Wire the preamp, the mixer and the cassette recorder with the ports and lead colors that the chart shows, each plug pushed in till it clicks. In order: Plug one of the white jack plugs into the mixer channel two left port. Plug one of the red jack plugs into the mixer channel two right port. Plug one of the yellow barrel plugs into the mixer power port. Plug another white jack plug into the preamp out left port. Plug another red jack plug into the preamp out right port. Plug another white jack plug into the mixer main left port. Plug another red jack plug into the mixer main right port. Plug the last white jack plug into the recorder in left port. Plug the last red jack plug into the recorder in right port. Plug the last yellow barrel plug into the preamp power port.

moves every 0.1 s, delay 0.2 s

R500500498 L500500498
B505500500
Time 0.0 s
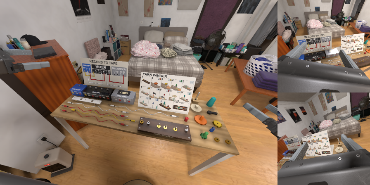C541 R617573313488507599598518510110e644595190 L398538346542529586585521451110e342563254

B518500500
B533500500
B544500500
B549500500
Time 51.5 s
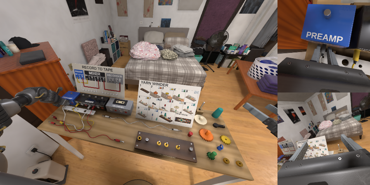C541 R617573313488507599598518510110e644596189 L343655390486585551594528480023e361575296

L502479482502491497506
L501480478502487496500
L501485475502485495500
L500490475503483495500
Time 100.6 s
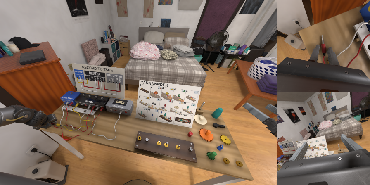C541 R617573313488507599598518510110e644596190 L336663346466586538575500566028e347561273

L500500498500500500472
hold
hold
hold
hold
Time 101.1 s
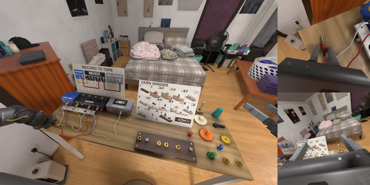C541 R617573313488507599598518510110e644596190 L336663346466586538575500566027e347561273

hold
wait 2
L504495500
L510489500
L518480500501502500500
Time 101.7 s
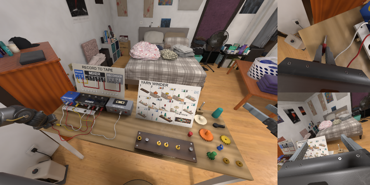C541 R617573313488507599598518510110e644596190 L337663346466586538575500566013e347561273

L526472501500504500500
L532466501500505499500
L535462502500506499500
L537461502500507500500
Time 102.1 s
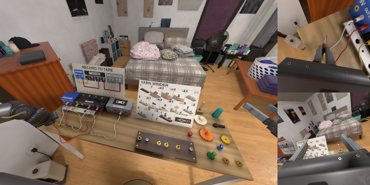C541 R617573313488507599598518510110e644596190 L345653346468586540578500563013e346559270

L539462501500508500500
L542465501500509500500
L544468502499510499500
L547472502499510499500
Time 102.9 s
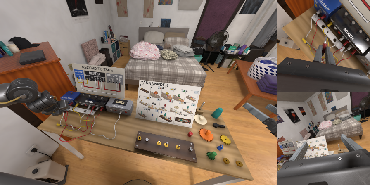C541 R617573313488507599598518510110e644596190 L381626348480586547591499540013e348553276

L556497500500512499500e526484541
L556498501500512500500e529483541
L556500500500512499500e535481542
L555502500500511499500e538485541
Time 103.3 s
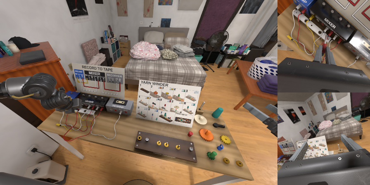C541 R617573313488507599598518510110e644595190 L408622349490586550597498523013e360544296

L555504500500511499500e539491539
L556508499500511499500e540499537
L555510498500511499500e543502535
L553515497500511499500e544507532
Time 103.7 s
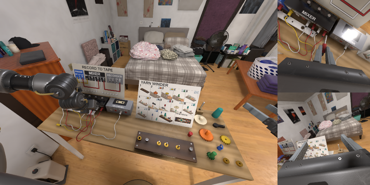C541 R617573313488507599598518510110e644595190 L428624350497586550600498509013e372540309

L551519497500510499500
L548525496500509499500
L545530497500509499500
L542535498501508499500
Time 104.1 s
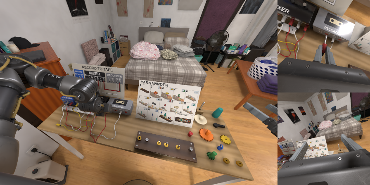C541 R617573313488507599598518510110e644595190 L450630349506586550600497494013e390542323

L537538501501507499500
L527537504500506500500
L517534507500505500500
L508525506
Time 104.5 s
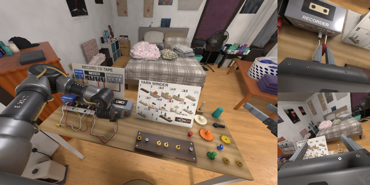C541 R617573313488507599598518510110e644595190 L467645350512586549598497483013e405555330

L502516505
L499508503
L500503501
L500501500
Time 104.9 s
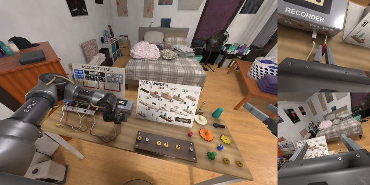C541 R617573313488507599598518510110e644595189 L471655353513586549598497480013e407565330

hold
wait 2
L500500500
L500500502
L500500504
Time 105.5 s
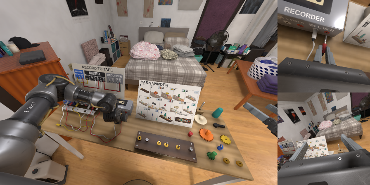C541 R617573313488507599598518510110e644595190 L470655353513586549598497479013e407566330

L501500505
L501500505
L501500504
L501500504
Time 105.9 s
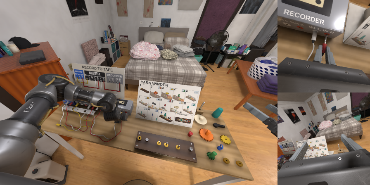C541 R617573313488507599598518510110e644595190 L471655355513586549598497480013e406566330

L501500504
L501500505
L501500505
L501500505
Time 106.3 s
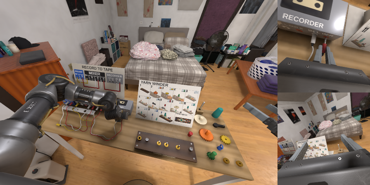C541 R617573313488507599598518510110e644595190 L471655357513586549598497479013e406566330

L501500506
L501500507
L501500506
L501500506
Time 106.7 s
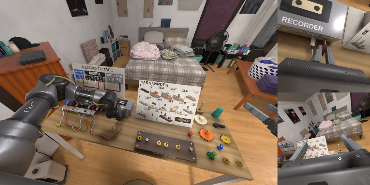C541 R617573313488507599598518510110e644595190 L472655359513586548598497479013e407566331

L502500508
L502500510
L502500511
L502500510
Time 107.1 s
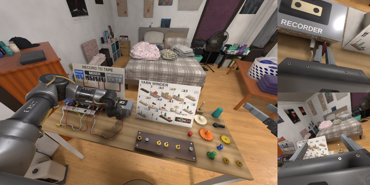C541 R617572313488507599598518510110e644595190 L472655361513587548598497479013e407566331

L502500510
hold
L501500508
hold
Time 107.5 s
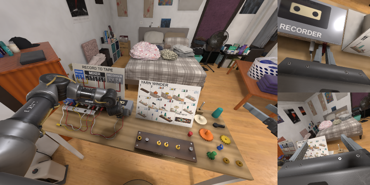C541 R617573313488507599598518510110e644595190 L472655363513587548598497479013e408566331

hold
L500500504
L500500500502500499515
L500499499502500499510
hold
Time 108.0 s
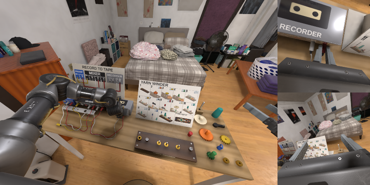C541 R617573313488507599598518510110e644595190 L472655363513587548598497479013e407566331

hold
hold
hold
hold
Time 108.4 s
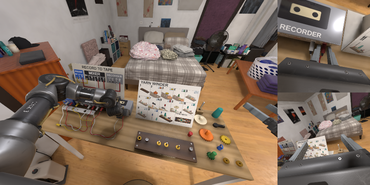C541 R617573313488507599598518510110e644595190 L472655363514586549598496479023e407566330

L499495496
L497488493500499500500
L490478489500496500500
L480474485500493500500
L466477485500489501500
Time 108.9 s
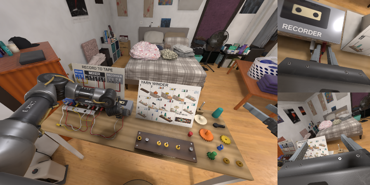C541 R617573313488507599598518510110e644595189 L472653361514586549598496480023e406564330

L453485487500485501500e479483494
L447493489500483501500e476488491
L446499491499481501500e476493490
L449501492499481501500e478497490
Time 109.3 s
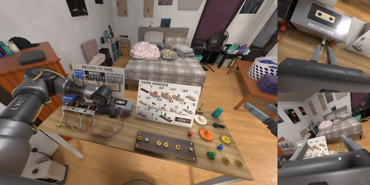C541 R617573313488507599598518510110e644595190 L459644356506586551600496494023e400556329

L452501492500481501500e483493491
Re503499503 L454501492500481501500e487487492
L455500493500481501500e488487492
L456501492499481501500
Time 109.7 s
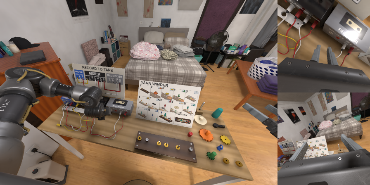C541 R617574313488507599598518510110e643597189 L435645352490586549597497525023e389553323

L456500493499480500500
L457501492500480500500
L457501492500481501500
L458500492499482501500
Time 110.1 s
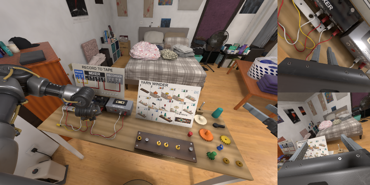C541 R617573313488507599598518510110e644595189 L419644350478587545588497548023e383550319

L457500491499481501500
L456500491500481501500
L455501491500481501500e482498483
L452501491500481501500e481498481
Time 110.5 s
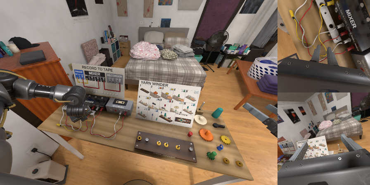C541 R617573313488507599598518510110e644596189 L399644346465587535569499572023e372551311

L451500491500482501500e480499479
L448502490499482501500
L448503491500483500500
L454508492500486500500
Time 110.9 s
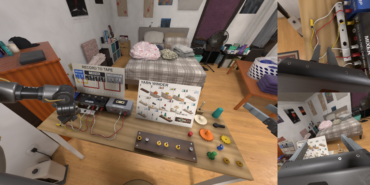C541 R617573313488507599598518510110e644595189 L381644343457587526550499587023e365550304

L462511495500490501500
L476512498500494501500
L488511500
L495506500500499500500
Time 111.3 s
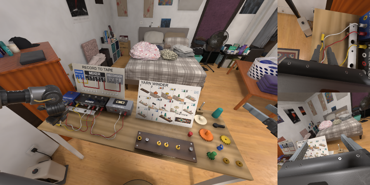C541 R617573313488507599598518510110e644596190 L362647340453587515531500595023e358553295

L498503499
hold
hold
hold
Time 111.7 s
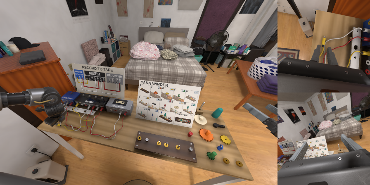C541 R617573313488507599598518510110e644596189 L358650340452587514528500596023e358554294

L496503500
L490505501
L481510503
L475513505
L474516505e496514493
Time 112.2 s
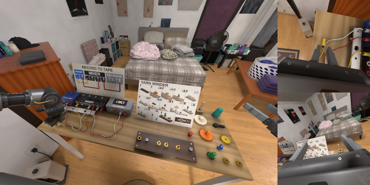C541 R617573313488507599598518510110e644596189 L356651341452587514528500596023e357555294

L478517504
L484518502
L492516502
L496512500
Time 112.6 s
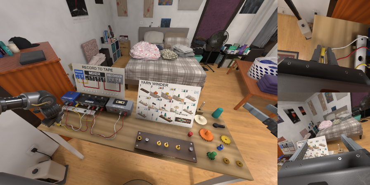C541 R617573313488507599598518510110e644595189 L346658343452587514528500596023e356560291

L498508499
L503504498
L507501497
L511500496
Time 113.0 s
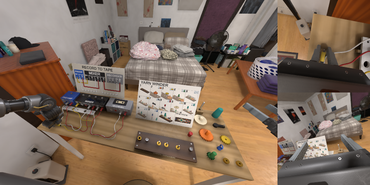C541 R617573313488507599598518510110e644595189 L344663344452587514528500596023e356561292

L513500495
L512500496
L510500496
hold
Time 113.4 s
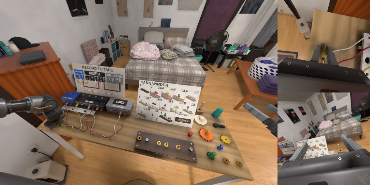C541 R617573313488507599598518510110e644595189 L349663342452587514528500596023e357562293

hold
L500500499
L501500499500500500478
hold
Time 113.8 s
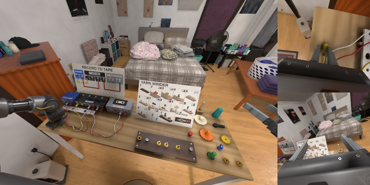C541 R617573313488507599598518510110e644595189 L350663342452587514528500596023e357562293

hold
hold
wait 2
L499494500
L498487502500501500500
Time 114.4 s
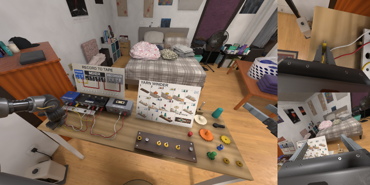C541 R617573313488507599598518510110e644595189 L351663342452587514528500596013e357562293

L497480505500506501500
L496477507499512502500
L493477511498516503500
L491481515498518504500
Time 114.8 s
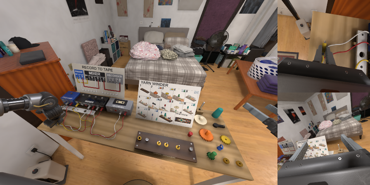C541 R617573313488507599598518510110e644595189 L350657343452586517534501594013e356560291

L490486517498519504500e497493494
L490490517498519503500
L490493517499519503500
L491495517499519503500
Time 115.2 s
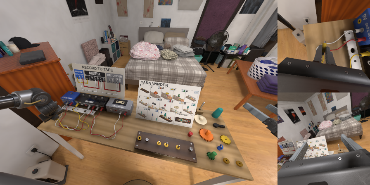C541 R617573313488507599598518510110e644595189 L346649351454585527560507580013e352556286

L491497517499520503500
L491499517499520503500
L491500516498519504500
L491500516498519504500
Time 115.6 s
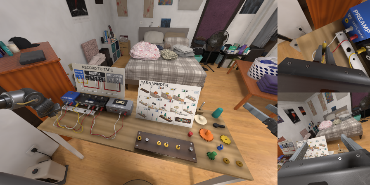C541 R617573313488507599598518510110e644595190 L342647358459583536577511563013e351556283

L491500516498520503500
L491500515499519503500
L491500515499519503500
L492501516498519503500
